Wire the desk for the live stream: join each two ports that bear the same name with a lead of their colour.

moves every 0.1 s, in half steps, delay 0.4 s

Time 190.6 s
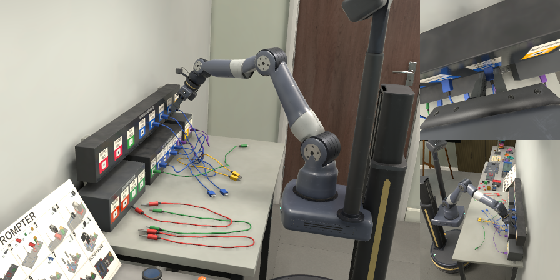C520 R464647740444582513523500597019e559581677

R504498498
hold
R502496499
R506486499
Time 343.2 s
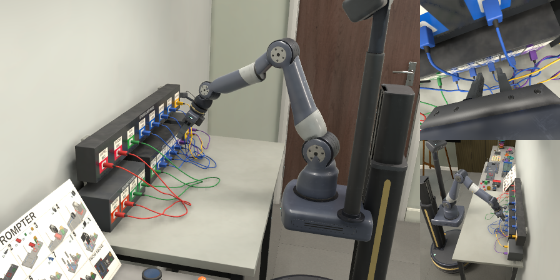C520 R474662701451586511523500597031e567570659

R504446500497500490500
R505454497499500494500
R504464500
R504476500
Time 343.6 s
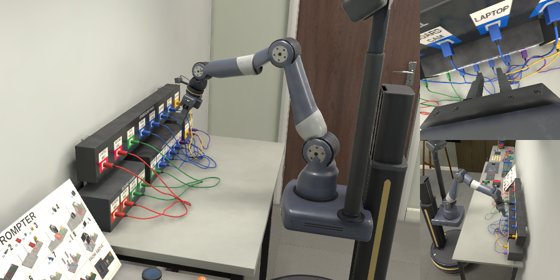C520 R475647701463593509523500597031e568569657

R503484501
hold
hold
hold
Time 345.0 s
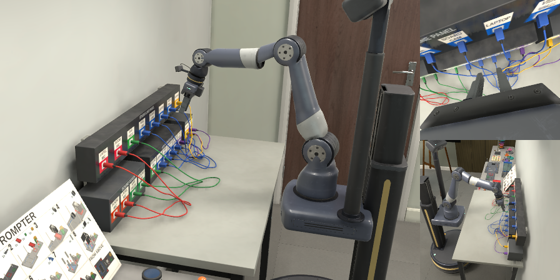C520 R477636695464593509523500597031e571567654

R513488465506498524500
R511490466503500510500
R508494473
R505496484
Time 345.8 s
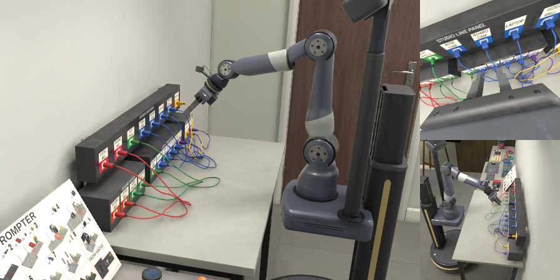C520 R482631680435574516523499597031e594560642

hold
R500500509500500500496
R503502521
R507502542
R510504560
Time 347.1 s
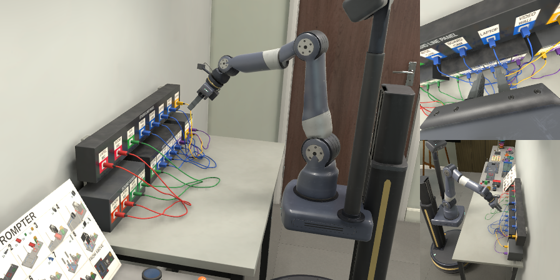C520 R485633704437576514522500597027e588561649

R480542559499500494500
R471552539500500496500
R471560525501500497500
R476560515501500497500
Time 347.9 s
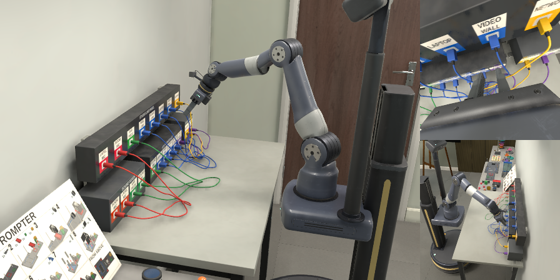C520 R478649730444582513522500597027e571571668

R500506500
hold
hold
hold
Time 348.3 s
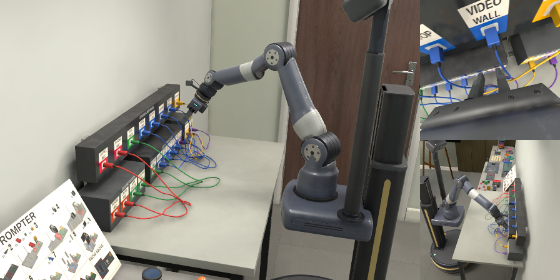C520 R476658731444582513523500597027e566575672

hold
R500504500
R499508503
R498518505
R498526508
R497534511
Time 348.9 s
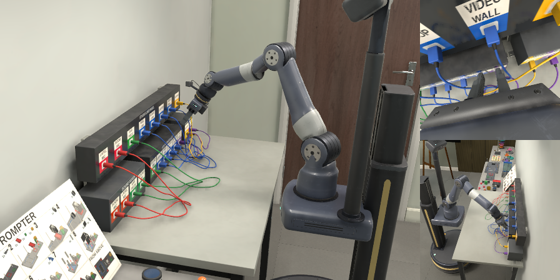C520 R476659731444582513523500597027e566575672

R500536512
R501538511
R503538510499500503500
R503536505
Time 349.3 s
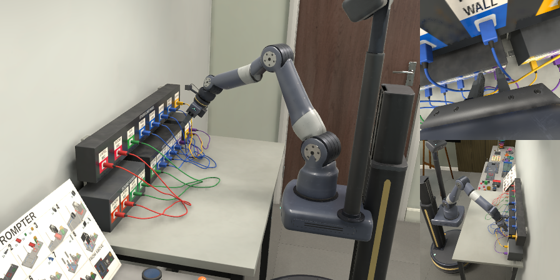C520 R475664733444582513522500597027e564577674

R502534504
R503528501
R503522501
R502512499
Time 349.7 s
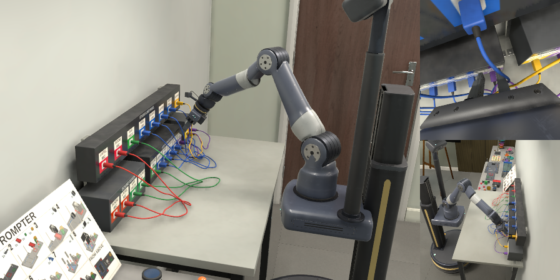C520 R475672735443581513522500597027e561580678

R502508499
hold
hold
hold
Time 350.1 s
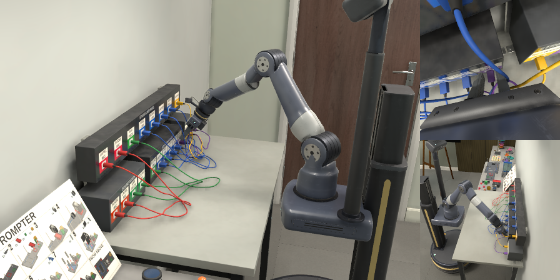C520 R475678736443581513522500597027e559583680

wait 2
R502506499
R502514499502502499500
R502516499
R501514497
R502510499
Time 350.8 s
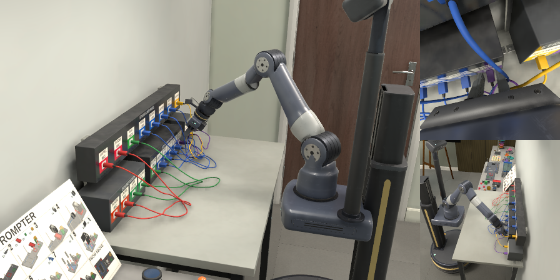C520 R475679736443581513522500597027e559583680

hold
R502502499
R502502499498500501473
hold
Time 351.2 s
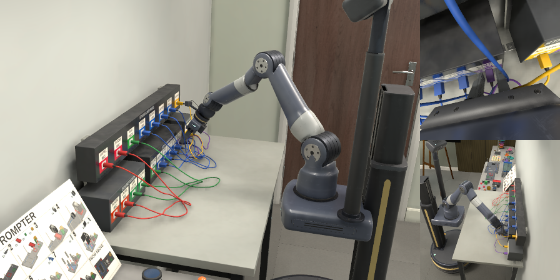C520 R475682736444582514523499597027e558584680

hold
hold
hold
hold
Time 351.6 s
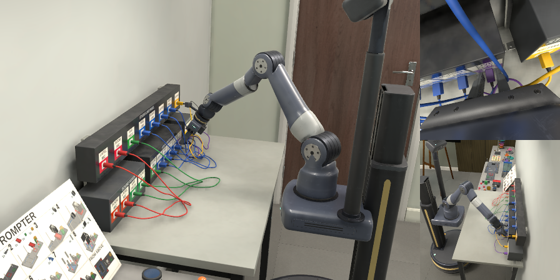C520 R475682735444582514523499597027e557584681

R504498498
R505498497
R507498496
hold
R505498497
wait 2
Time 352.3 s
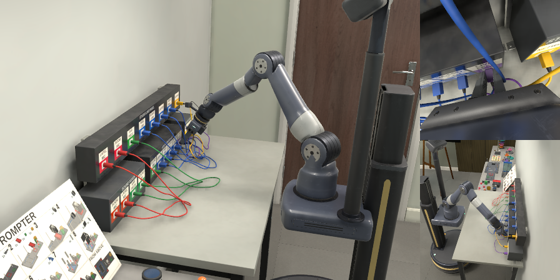C520 R475683736444581514523500597016e558584681

R509498495
R511498496
hold
R507498496
hold
R504498498
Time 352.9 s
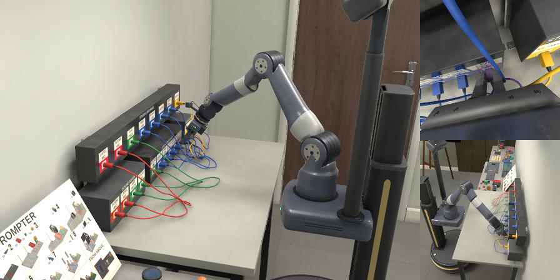C520 R476683735443581514523499597016e558584681

hold
hold
R505498497
R510498497
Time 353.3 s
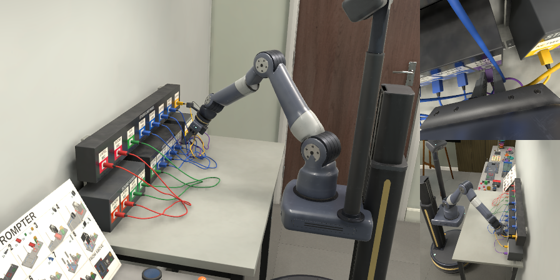C520 R477683735444581514523500597016e558584680

R516498496
R518500495
R511500496
hold
hold
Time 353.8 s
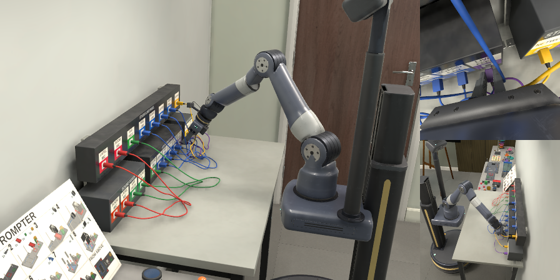C520 R477683735444581514523500597016e559583680

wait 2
R499500503
R497500504
R495500503
R490500503
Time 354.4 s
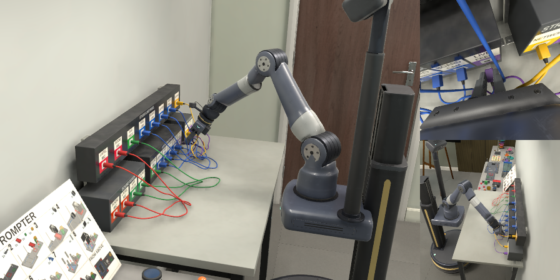C520 R480683734444581514523500597016e560582680

R488500502
R486498503
R484498504501500502500
R482500505502500504500
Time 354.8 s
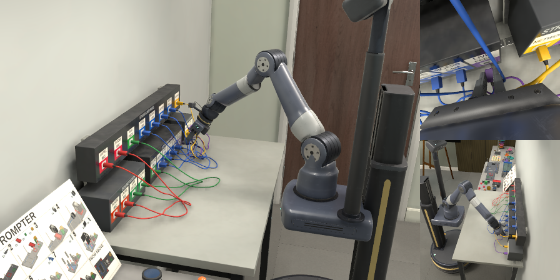C520 R478683735444582514523500597016e559583680

R481500506
R476500506503500505500
R474500507
R468500508502500508500
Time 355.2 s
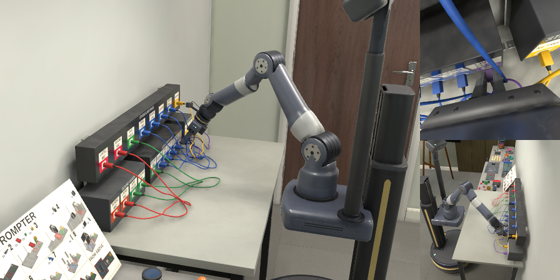C520 R476683735444581513523500597016e558584681

hold
hold
R481500506502500504500
R490500503501500502500
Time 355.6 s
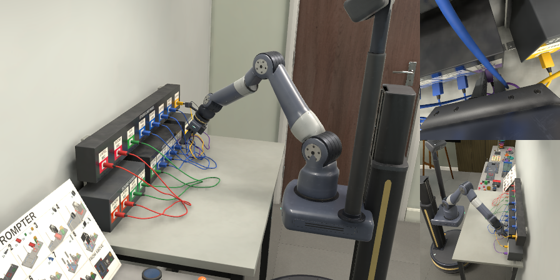C520 R475683736444582513523500597016e557585681

R496500502501500502500
R500500500
R500500500
R502500499
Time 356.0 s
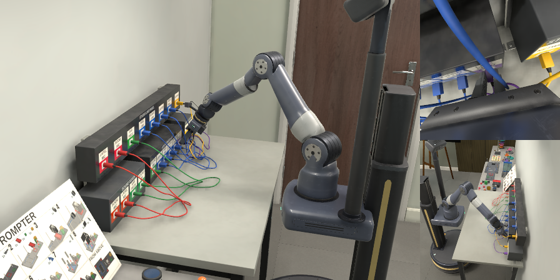C520 R475683736445582513523500597016e557585681

hold
hold
R502500499500500500511
hold
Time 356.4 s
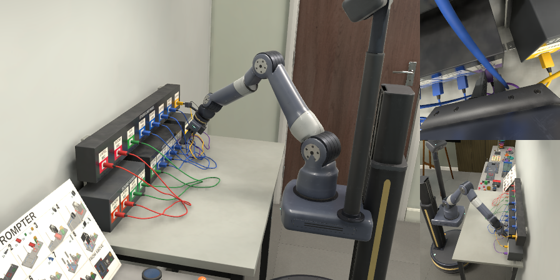C520 R475683736444582513523500597016e557585681

hold
hold
R502494499
R500488500
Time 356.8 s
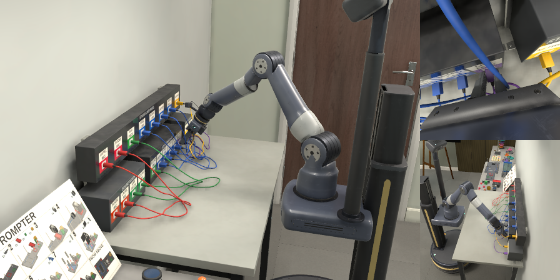C520 R475683736444581514523500597023e557585681

R500478500
R500466500
R501458497499500498500
R500454496500500496500
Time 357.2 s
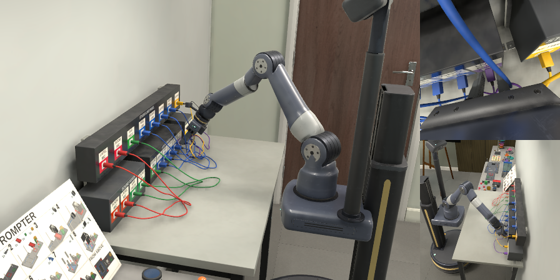C520 R475682736444582514523500597027e558584681

R499452494498500492500
R501452490497500490500
R507454487497500490500
R513456486498500492500
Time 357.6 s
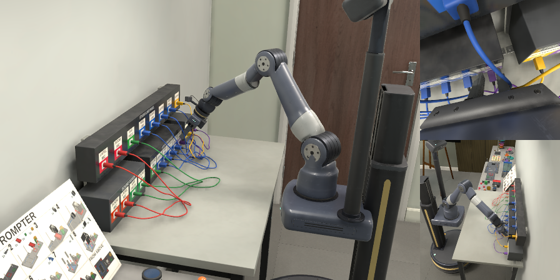C520 R475675735445582513523500597027e559582679

R516464487
R517472489
R514480492
R511486494
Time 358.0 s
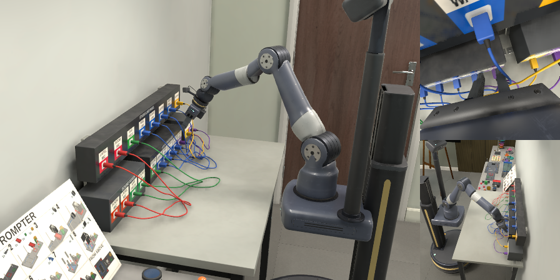C520 R476665733450586512523500597027e561579676

R505492497
hold
hold
hold
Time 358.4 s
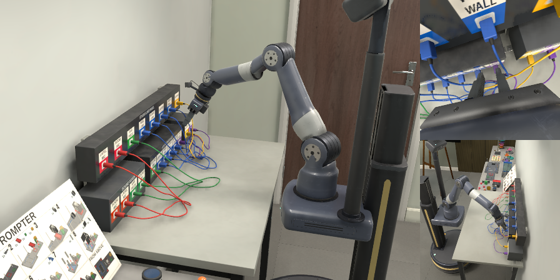C520 R479659731451586512523500597027e565575673

R502498499
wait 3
R509496500
R520492498
R535488501
R549484507
R555484522
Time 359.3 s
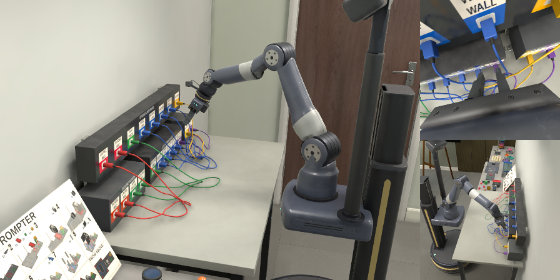C520 R479659731451586512523500597027e565575672

R556490535499500503500
R547500549500500504500
R536506558502500504500
R526512563502500504500
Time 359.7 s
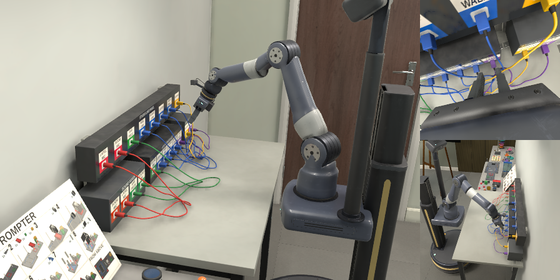C520 R484657732451586512523500597027e570572671

R517516564501500506500
R508526564
R499534560503500505500
R482544546503500505500
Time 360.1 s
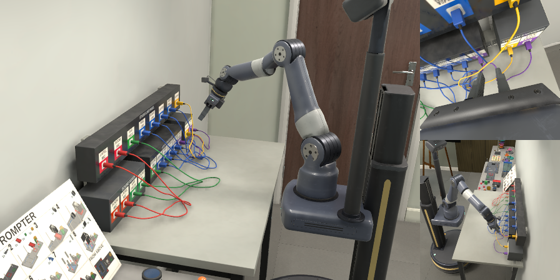C520 R496656742449585512523500597027e574572675

R470548532503500505500
R465548524
R467544518
R472536511501500502500
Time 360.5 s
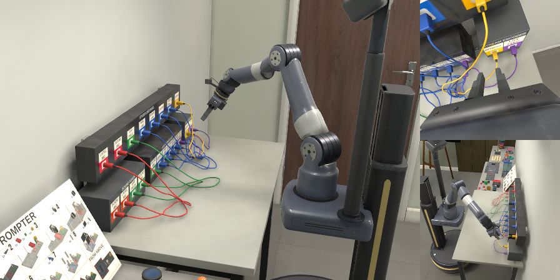C520 R497662756446583513523500597027e572579685

R479528507
R486518503
R491510500
hold
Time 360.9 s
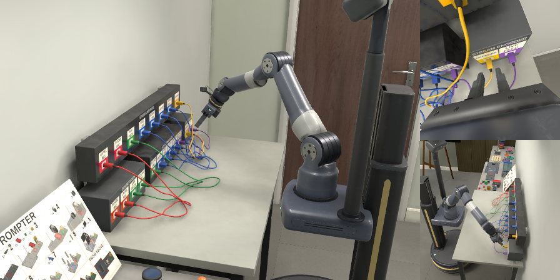C520 R490672762444582513523500597027e566587692

hold
R502498499
hold
hold
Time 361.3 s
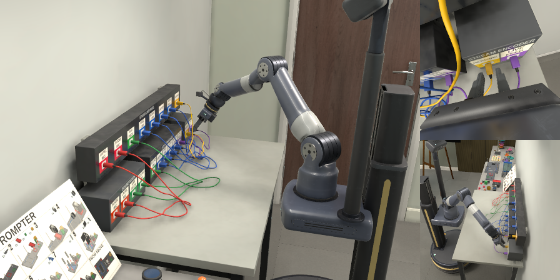C520 R486677763444581513522500597027e563591694

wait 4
R501498497
hold
hold
hold
R493506499
R486516499500502500500
R484522500
R488520502
R492512502
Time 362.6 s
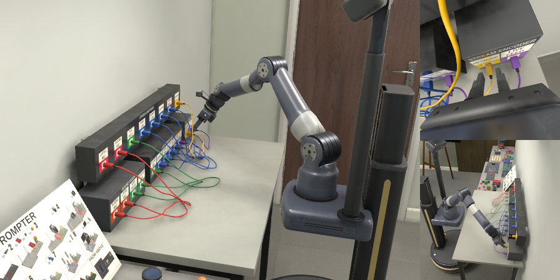C520 R486677763443581514523499597027e563591694

R497508499
hold
R502500499
hold
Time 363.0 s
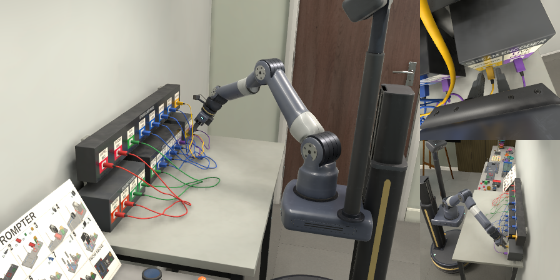C520 R483682764444581514523500597027e560594695

R502498499500500500473
hold
hold
hold
